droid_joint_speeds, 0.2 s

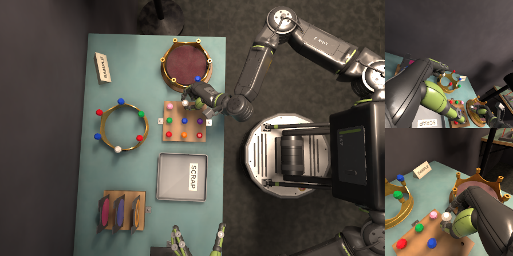R joints 82 38 -82 107 -147 97 -38, 593 -175 97, 56 24 -79, 41 -91 1, 8, tips 15 30 124, 16 62 126, 7 43 67, -10 40 59, -21 40 54. L joints 55 30 2 98 -104 82 -120, 549 193 324, 7 -95 -29, -100 -7 -1, 96, tips 15 12 123, 21 -106 124, 4 -106 125, -13 -107 122, -28 -104 102. Torso joints 360. Camera 568 6 1053, 0 -10 -100, -100 -1 0

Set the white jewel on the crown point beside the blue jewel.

[0.32, 0.32, 0.26, 0.32, 0.39, 0.24, -0.26, 1.00, 0.001, 0.005, -0.004, 0.000, 0.000, 0.000, -0.001, 0.000, -0.008, 0.002, 0.004, -0.008, -0.002, 0.004, -0.005, 0.00, 0.00, 0.00, 0.00, 0.00, 0.00, 0.00, 0.00, 0.000, 0.000, 0.000, 0.000, 0.000, 0.000, 0.000, 0.000, 0.000, 0.000, 0.000, 0.000, 0.000, 0.000, 0.000, -0.001]
